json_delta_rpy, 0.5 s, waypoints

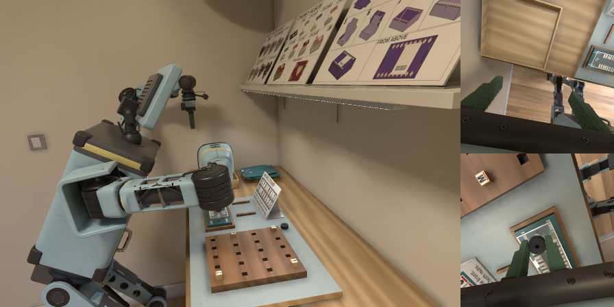R 409 -76 100, 0 0 -100, -97 24 0, 26. L 358 395 352, 0 0 -100, 0 -100 0, 110. Base. Camera 326 -1093 554, 14 96 -24, 98 -16 -8

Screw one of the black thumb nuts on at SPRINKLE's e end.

{"right": {"position": {"x": 0.3, "y": 0.1, "z": -10.6}, "rotation": {"roll": 0.1, "pitch": -0.1, "yaw": -0.1}, "grip": 0.17}, "left": {"position": {"x": -0.2, "y": -0.5, "z": 0.2}}, "base": {"forward": -0.1, "left": -0.4, "turn_left": 0.0}}
